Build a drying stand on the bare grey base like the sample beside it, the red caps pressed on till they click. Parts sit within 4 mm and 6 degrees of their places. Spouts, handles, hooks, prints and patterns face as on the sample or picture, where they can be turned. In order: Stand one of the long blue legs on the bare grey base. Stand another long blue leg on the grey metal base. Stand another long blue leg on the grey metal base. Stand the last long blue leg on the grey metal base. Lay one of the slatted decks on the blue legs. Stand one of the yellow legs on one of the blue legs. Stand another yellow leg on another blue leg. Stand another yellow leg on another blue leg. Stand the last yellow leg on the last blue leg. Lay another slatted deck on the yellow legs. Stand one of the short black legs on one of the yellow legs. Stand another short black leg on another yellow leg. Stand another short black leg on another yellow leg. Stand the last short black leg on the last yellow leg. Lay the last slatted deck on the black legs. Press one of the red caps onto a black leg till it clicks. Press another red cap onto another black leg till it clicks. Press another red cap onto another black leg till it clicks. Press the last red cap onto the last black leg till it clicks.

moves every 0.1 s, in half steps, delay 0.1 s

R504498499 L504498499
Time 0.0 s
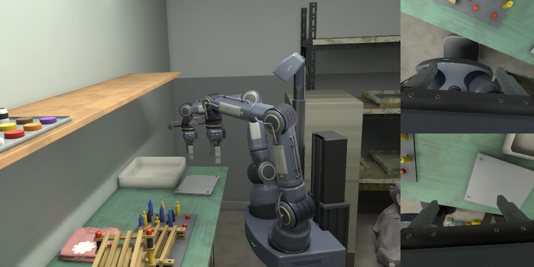C514 R481641713500600500486500599110e558572699 L511619627500600500486500599110e566569572

R504494499 L504494499
R502480499e500482500 L501482498e500482500
R501464498e500464500 L501466498e500464500
R501450498e500454500 L503450497e500454500
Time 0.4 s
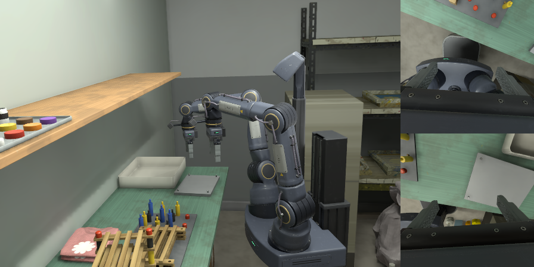C514 R481639713500600500486500599110e558571699 L511617627500600500486500599110e566568572

R503442497e502456499 L504444499e500456500
R504444499e502456499 L504446499e500456500
R504454499e500456500 L503454497e500456500
R503458497e500456500 L503456497e500456500
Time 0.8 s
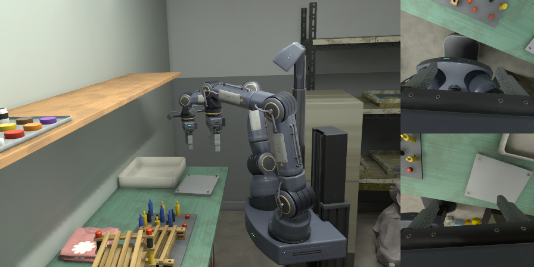C514 R481628713500600500486500599110e558562699 L511606627500600500486500599110e566558572

R501458498e500458500 L504458499e500458500
R501462498e500458500 L504464499e500458500
R504478499e498466499 L501480498e501466498
L501492498
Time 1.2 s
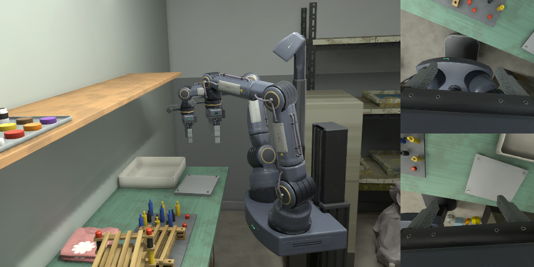C514 R481620713500600500486500599110e558553699 L511598627500600500486500599110e566549572

hold
hold
hold
R501498496 L505498494
R492508486 L506498479500496500500
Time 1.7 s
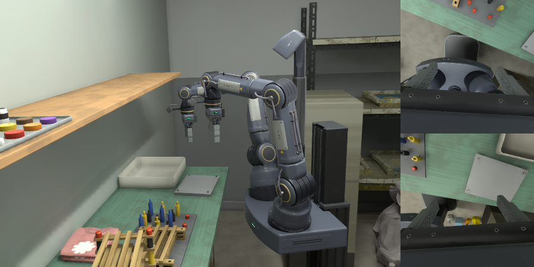C514 R481620713500600500486500599110e558551699 L511598627500600500486500599110e566547572

R481520472 L509498460500492500500
R466536456 L513498431500486500500
R453550441500500500460 L518498409500482500500
R446556433501500502460 L519498396500480500500
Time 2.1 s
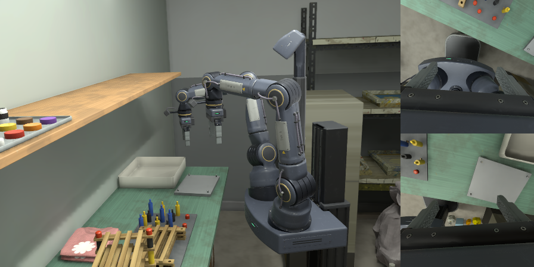C514 R477625708500600500486500599110e553551696 L512598620500600500480500598110e569547566

R443560429501500502460 L520500394500478500500
R444560431 L520500394500478500500
R443562429 L521498389500478500500
R444560431501498502460 L521498389498478501500
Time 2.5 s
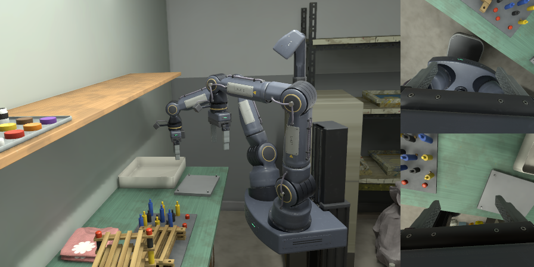C514 R465637694501600500486500599096e538553689 L515598598500600501465499594110e578549551

R444560431501498502460 L521498391498478501500
R442560432498500501465 L520498394500478500500
R442560434 L519498396500480500500
R442562432 L517498399498480501500
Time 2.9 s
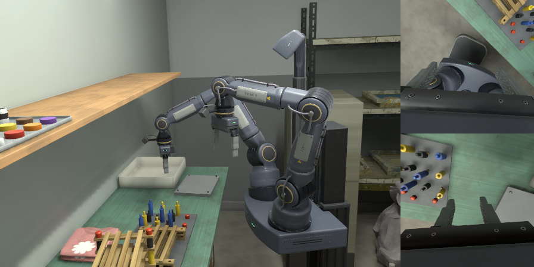C514 R452650680501600500485500599039e523558681 L519598575500600501451499587110e588553539

R444560433 L517498411498482499500
R447558436 L515500433499486498500
R454554445 L510500455500490500500e512510486
R471548465 L506498477
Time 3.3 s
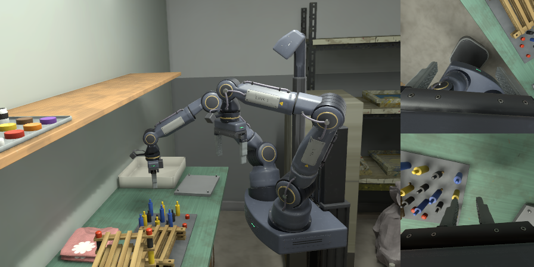C514 R440664665501600500486500599033e509568672 L522598556500600501440500580110e595557534

R487536485
R497520497
hold
hold
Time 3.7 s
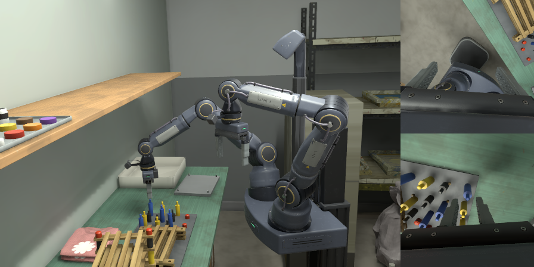C514 R436672660501600500486500599033e503574668 L523598553500600501438499579110e596558532

hold
hold
hold
R503498503 L503498503
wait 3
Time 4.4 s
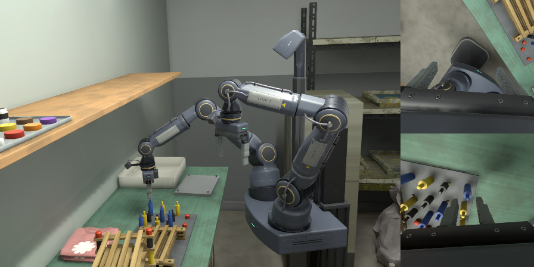C514 R436672660500600500486500599033e503574668 L523598553500600501438500579110e596558532

R502516501
R501534502
R501554502
R500558500 L502498501
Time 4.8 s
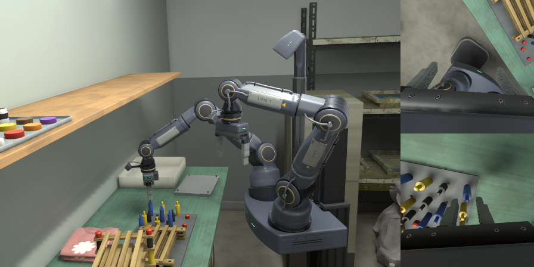C514 R436675661500600500486500599033e502575668 L523598553500600501438500579110e596558532

R504554499
R502538499
R502520499
hold
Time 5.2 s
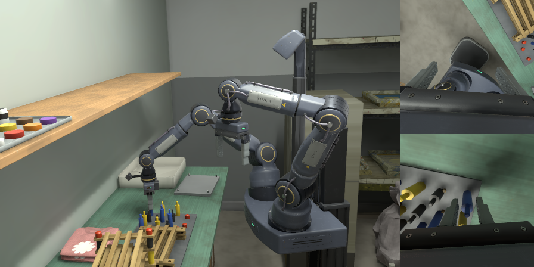C514 R436686661501600500486500599033e498580667 L523598553500600501438500579110e596558532

hold
R502498501501500502467
hold
hold
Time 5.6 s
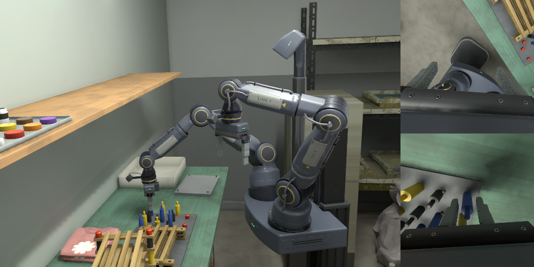C514 R436687661500600500486500599031e498580667 L523598553500600501438500579110e596558532

hold
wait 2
R502496501
R502478501
R504458505
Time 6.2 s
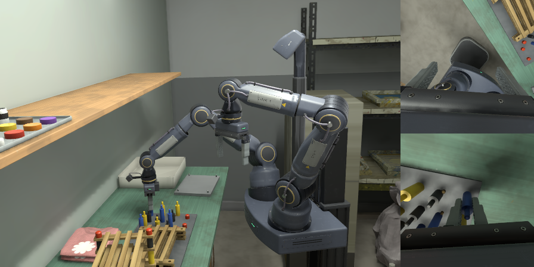C514 R436687661500600500486500599018e498580667 L523598553500600501438500579110e596558532

R511446528
R521450556
R528462587
R536478604
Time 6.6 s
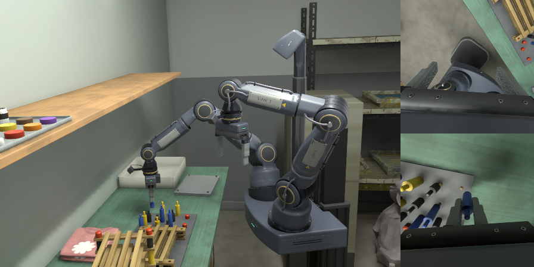C514 R438677666499600500486500599018e503574671 L523598553500600501438500579110e596558532

R538484614
R540486611
R540486611
R539486609
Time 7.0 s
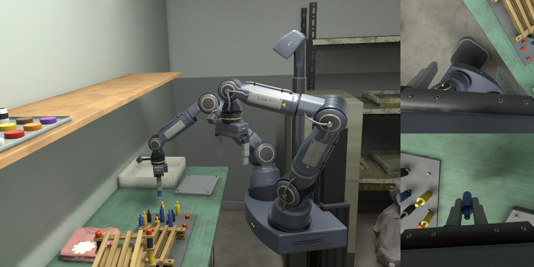C514 R445674689499600500486500599018e509569683 L523598554500600501438500579110e596558532

R538486612
R538484612
R539484609
R540484611502502499500
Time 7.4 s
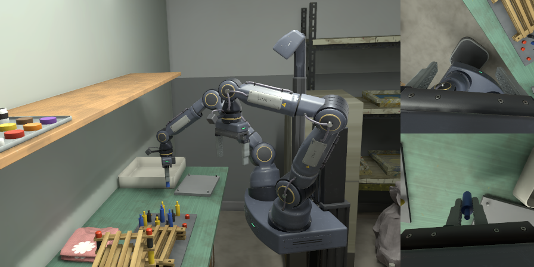C514 R453671712500600500485500599018e515567694 L523598554500600501438500579110e596558532

R539486609
R540486611
R537486610500500500500
R539486609
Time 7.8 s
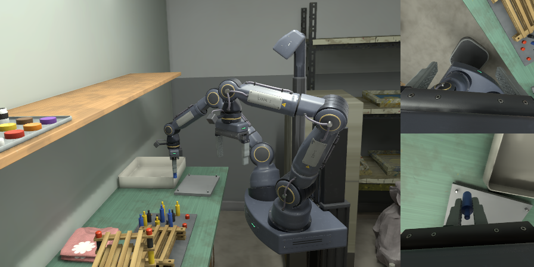C514 R461668735500600500486500599018e519567703 L523598554500600501438500579110e596558532

R539486609
R539486609
R539486609
R537488608500502500500
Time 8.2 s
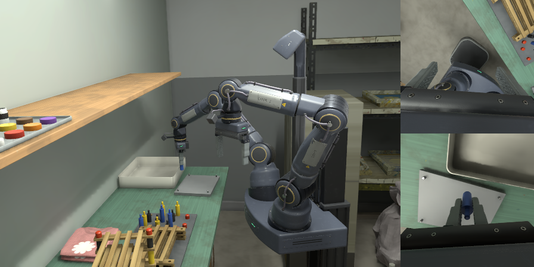C514 R469665758500600500486500599018e521571712 L523598554500600501438500579110e596558532

R534502600
R529520583
R518534547
R510536520
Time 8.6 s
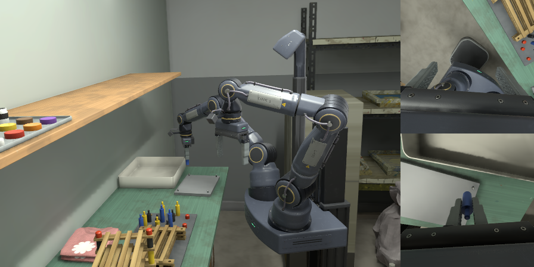C514 R475666779500600499487501599018e521580722 L523598554500600500438500579110e596557532

R505522503e490510501
hold
hold
hold
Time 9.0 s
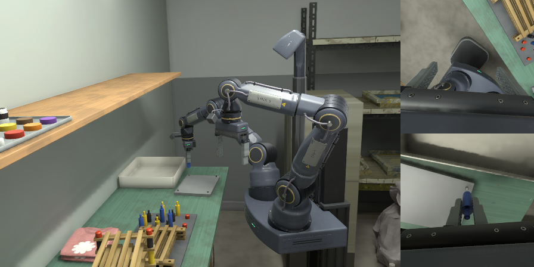C514 R476672782500600500487500599018e519583723 L523598554500600500438500579110e596557532

hold
R502498499
R502510499
R501530498
R501542498
R501542498
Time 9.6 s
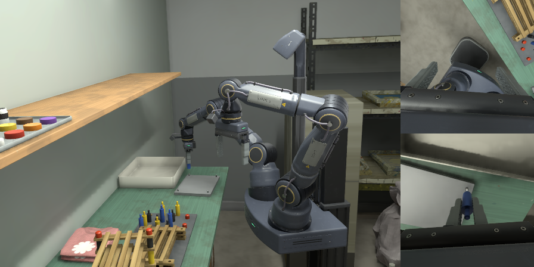C514 R476674782500600500487500599018e518584724 L523598554500600500438500579110e596557532

R502534499
R501528498
R502522499
R502524499
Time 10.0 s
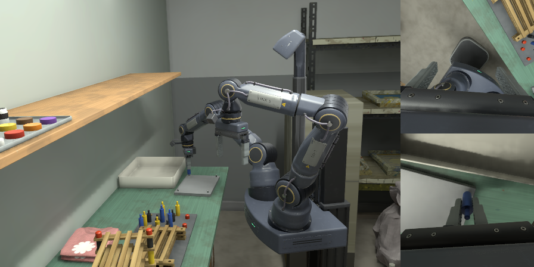C514 R476682782500600499487501599018e517587725 L523598554500600500438500579110e596557532

R502524499
R502520499
hold
hold
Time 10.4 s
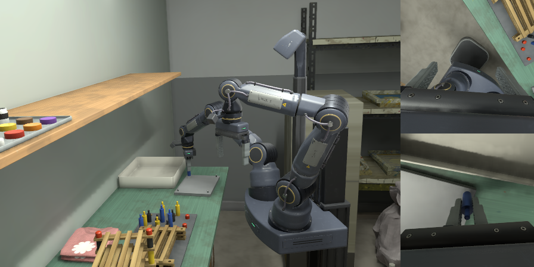C514 R476684781500600500487500599018e516589726 L523598553500600501438500579110e596557532

hold
R502506499
R502500499500500500515
R502498499
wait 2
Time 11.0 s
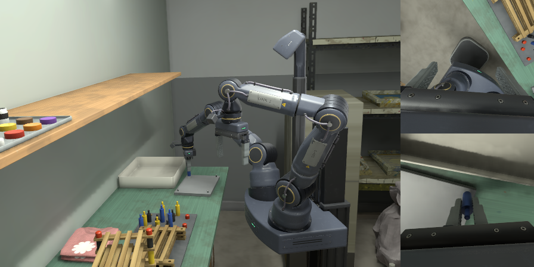C514 R476684781500600500487500599018e517588726 L523598554500600500438500579110e596557532

hold
hold
R501494498
R501478498
R501456498
